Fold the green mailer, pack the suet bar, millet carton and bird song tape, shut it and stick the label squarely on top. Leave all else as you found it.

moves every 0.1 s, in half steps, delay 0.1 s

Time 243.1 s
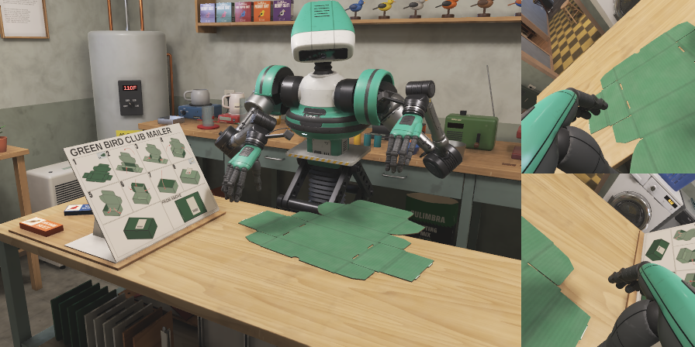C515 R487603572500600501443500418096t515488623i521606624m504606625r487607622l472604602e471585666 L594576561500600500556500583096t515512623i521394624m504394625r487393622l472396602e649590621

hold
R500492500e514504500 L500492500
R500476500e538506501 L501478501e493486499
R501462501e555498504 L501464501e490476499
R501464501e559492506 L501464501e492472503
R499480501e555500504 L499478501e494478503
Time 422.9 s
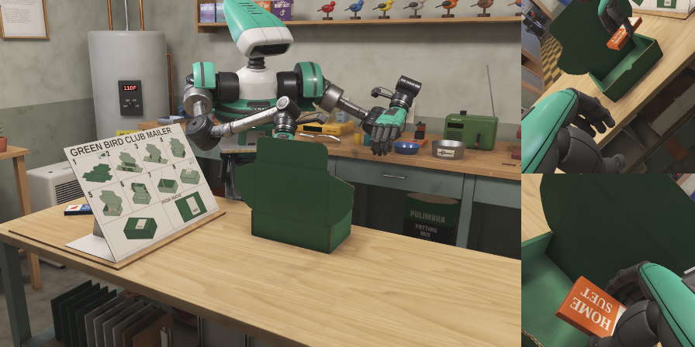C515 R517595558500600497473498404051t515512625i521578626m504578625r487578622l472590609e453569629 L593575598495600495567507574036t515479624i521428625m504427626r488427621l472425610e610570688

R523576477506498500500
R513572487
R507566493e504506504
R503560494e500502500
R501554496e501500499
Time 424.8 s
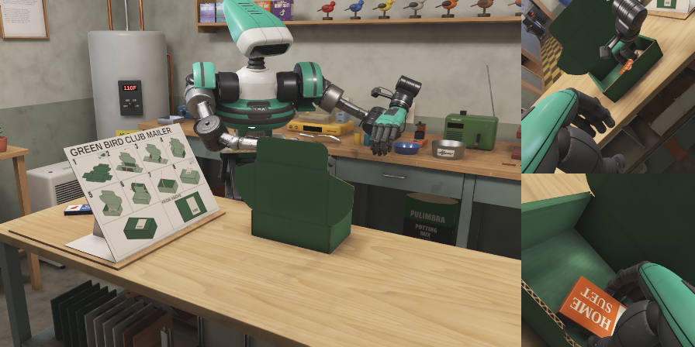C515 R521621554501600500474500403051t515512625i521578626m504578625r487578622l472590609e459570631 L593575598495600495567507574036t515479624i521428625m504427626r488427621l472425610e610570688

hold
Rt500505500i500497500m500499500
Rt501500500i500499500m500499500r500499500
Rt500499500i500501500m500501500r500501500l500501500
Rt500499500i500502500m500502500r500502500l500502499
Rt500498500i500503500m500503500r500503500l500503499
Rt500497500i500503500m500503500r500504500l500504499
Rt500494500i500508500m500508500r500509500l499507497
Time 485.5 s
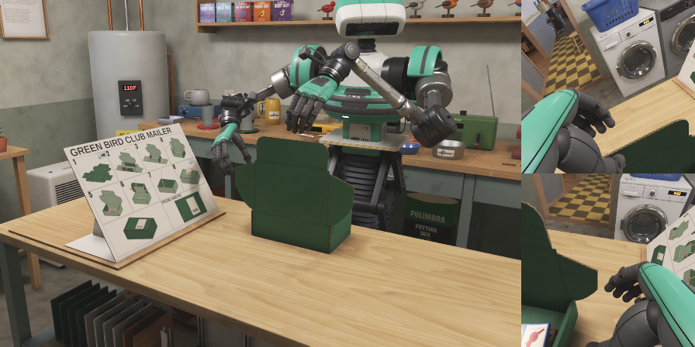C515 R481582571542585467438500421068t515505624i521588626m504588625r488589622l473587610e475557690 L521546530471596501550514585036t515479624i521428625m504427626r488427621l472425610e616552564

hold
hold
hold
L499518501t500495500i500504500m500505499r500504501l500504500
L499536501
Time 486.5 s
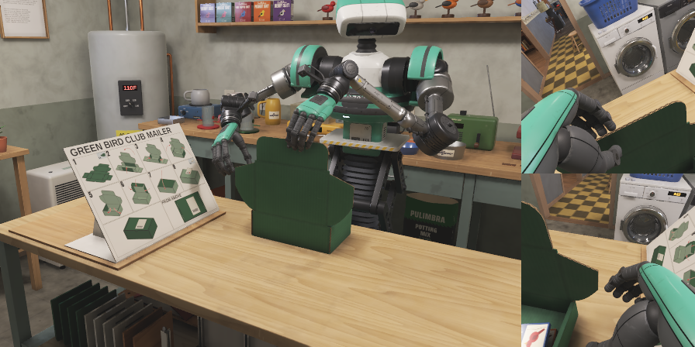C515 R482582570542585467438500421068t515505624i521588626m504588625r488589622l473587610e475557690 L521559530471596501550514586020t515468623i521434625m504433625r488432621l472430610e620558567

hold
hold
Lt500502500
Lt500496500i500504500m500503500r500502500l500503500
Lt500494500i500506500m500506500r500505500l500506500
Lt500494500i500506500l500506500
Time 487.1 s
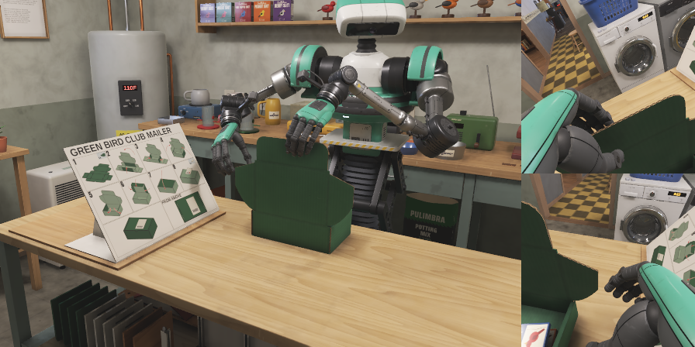C515 R482582570542585467438500421068t515505624i521588626m504588625r488589622l473587610e475557690 L521560530471596501550514586022t515471625i521435626m504434626r488433621l472432610e620559567

Lt500494500i500507500m500506500r500505500l500506499
Lt500495500i500507500m500506500r500505500l500506500
Lt500495500i500507500m500506500r500505500l500506500
Lt500494499i500507499m500506499r500505500l500505500
Lt500494499i500506499m500506499r500505500l500506500
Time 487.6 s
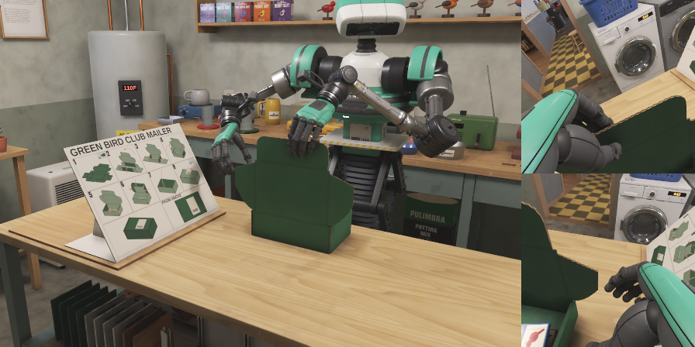C515 R482582570542585467438500421068t515505624i521588626m504588625r488589622l473587610e475557690 L521560530471596501550514586004t515463625i521445626m504444626r488441622l472442610e620559567

Lt500499499i500503499m500500499r500506500l500506500
Lt500492497i500506498m500501499r500508500l500506500
Lt501484494i499509496m500502498
Lt502479491i499511495m500504498r500504499l501502499
Lt502479492i499510496r501504498l501502499
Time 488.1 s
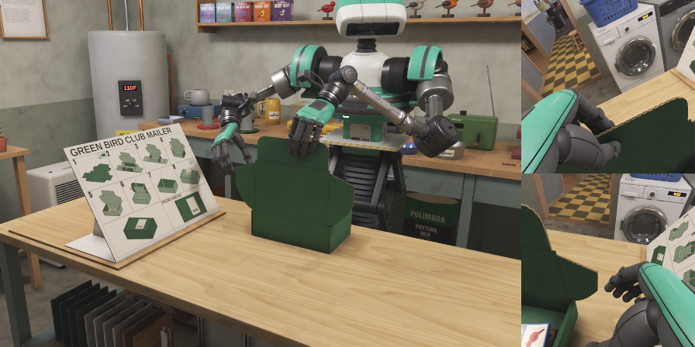C515 R482582570542585467438500421068t515505624i521588626m504588625r488589622l473587610e475557690 L521560530471596501550514586000t515461624i521448625m504447624r487449622l472449610e620559567

L501500501496500501500t502480492
L504500507483500511500
L507502513467502521500
L508504517460502525500i499511495
R501498501500502500500 L510504518459502527500
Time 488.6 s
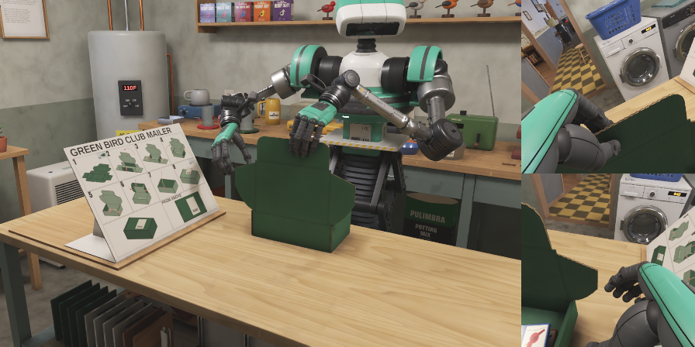C515 R482582570542585467438500421068t515505624i521588626m504588625r488589622l473587610e475557690 L521560531462592487549532581000t516460624i521447626m504448624r488450622l472449609e628565569

L510506518458504528500e561538527
L508510517458504528500
L510512516458504528500
L510514516459504530500
L510516513459502530500t501482493i498514495r500501499l501501499
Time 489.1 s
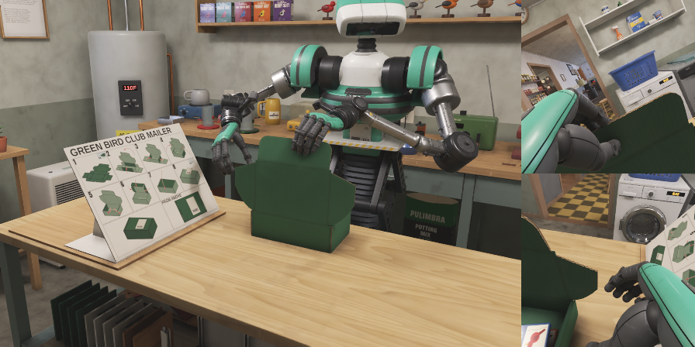C515 R482582571541585467438500422068t515505624i521588626m504588625r488589622l473587610e475557690 L523561534442569457539570560000t516460624i522445626m504448624r488450621l472449609e642576579

L508516508459502530500
L506516506465502527500
L504514504467502524500
L506512503470502521500
L506514503476502518500e477536579
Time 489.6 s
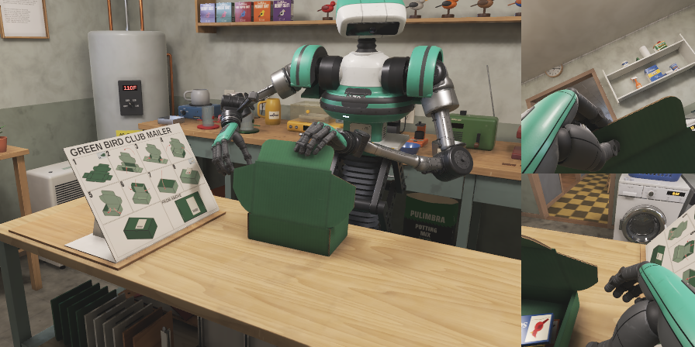C515 R482582570541585467438500422068t515505624i521588626m504588625r488589622l473587610e475557690 L524564536428539442523592533000t515460624i520446626m504448624r488450621l472449609e642589599

L503516503479502516500e491514531
L501512504480502517500i500514494l501500500e511490477
L501512504480502517500e524474442
R500500497 L501520501473504521500e517464429
L501528501466506525500
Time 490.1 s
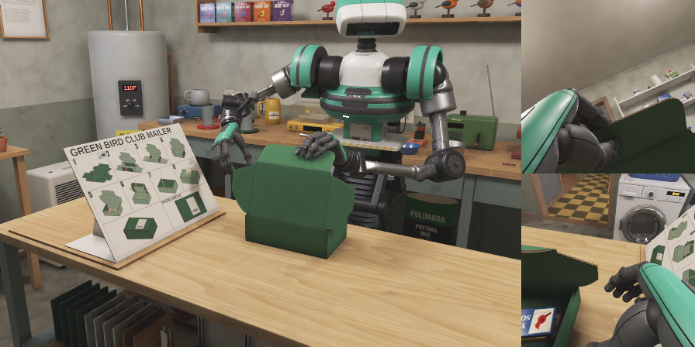C515 R482582571541585467438500422068t515505624i521588626m504588625r488589622l473587610e475557690 L525567537424518438511598515000t515460624i521446626m504447624r487450621l473448609e644588595

L501538501470508524500l499501500
L500544500479510518500
L499536496489508508500
L499520496
Lt504483493i499512495m501505498r501505498l500503499
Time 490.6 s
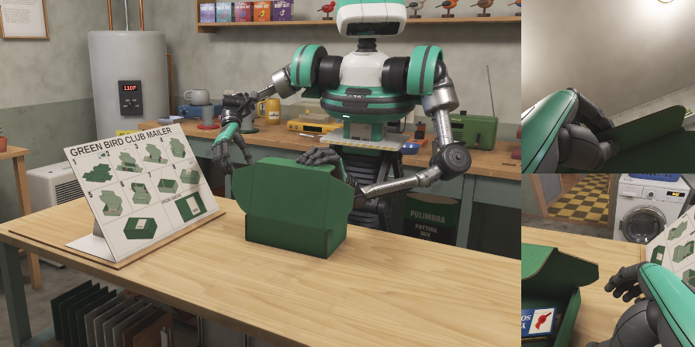C515 R482582571541585467438500422068t515505624i521588626m504588625r488589622l473587610e475557690 L526573537419493441496600494000t514460624i521447625m504446624r487447622l472447610e641583588

hold
Lt503485494i499510496m500504498
L497512500503494500500t501494498i500504499m500502500r500502499l500501500
L497520503504484499500t499500500i500499500m500499500r500499500l500499500
L497524506507478499500t500501500i500499500m500499500r500499500l500499500
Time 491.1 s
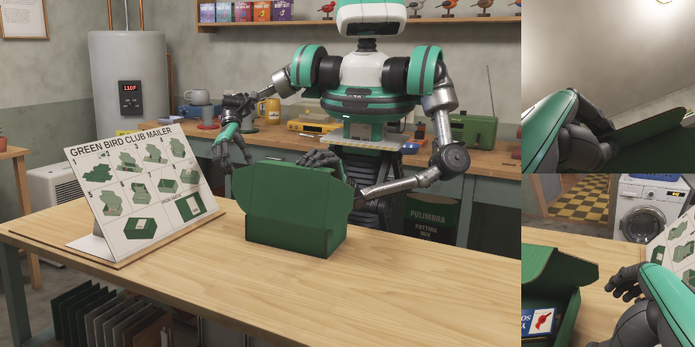C515 R482582571541585467438500422068t515505624i521588626m504588625r488589622l473587610e475557690 L526575538422494437497600494000t514461624i521446626m504445625r487445623l471446610e640585590

L497522506507476499500t501501500i500498500m500498500r500499500l500498500
L499520504507482496500t501502500i500498500r500500499l500497500
L499518501508488494500t500504500i500496499m500497499r501497499l501498499
L499516499511494494500t500510500i500489499m500491499r501492499l500487499
L499514496514498494500t501515500i500482498m500488498r501489498l500484499
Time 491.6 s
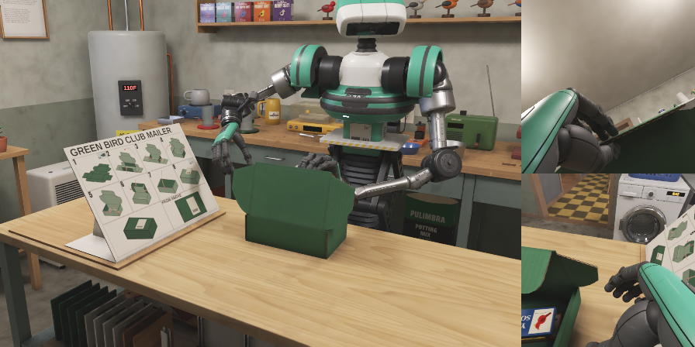C515 R482582571541585467438500422068t515505624i521588626m504588625r488589622l473587610e475557690 L526579539431501428501600500014t514466624i521438626m504436625r487435623l472439610e638589597

L499514496513500493500i501483498m500485498r501491498l499485500
L499514496513500493500m500489499r502492497l501492500
L500514494513498493500t500503500i500500501l501497500
L500514494513498493500i500504501r501501498
L497518492516500493500i500506501m500502500
